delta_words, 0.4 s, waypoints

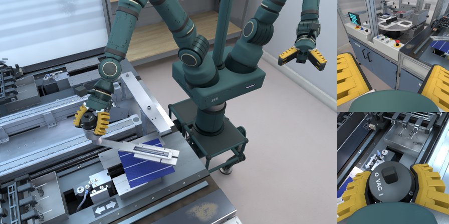R -246 621 539, -33 64 -69, -90 2 44, 54. L 453 516 737, -40 20 -89, -89 14 43, 87. Camera 813, 0 71 70, 100 -1 0

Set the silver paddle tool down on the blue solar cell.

R right 62 down 20 near 4 cw 5 close 10 L right 0 open 1
